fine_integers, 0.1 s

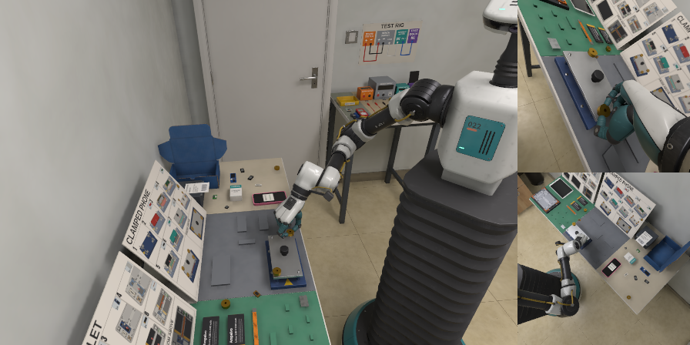R 370 -390 55, 0 0 -100, 100 -9 0, 12, tips 18 28 106, 18 65 107, 7 45 63, -10 43 56, -22 42 51. Base. Camera 991 143 839, -57 -62 -54, -71 70 -4
36980,-38985,5483,23207,21166,81,1174,1782,2788,10631,1757,6466,10729,656,4458,6281,-1040,4253,5589,-2188,4153,5060,0,0,0

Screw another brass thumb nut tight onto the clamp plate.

36848,-38996,5133,23284,21103,80,0,1814,3337,10410,1858,5740,10446,658,4462,6275,-1063,4282,5582,-2117,4063,5116,-3,3,0
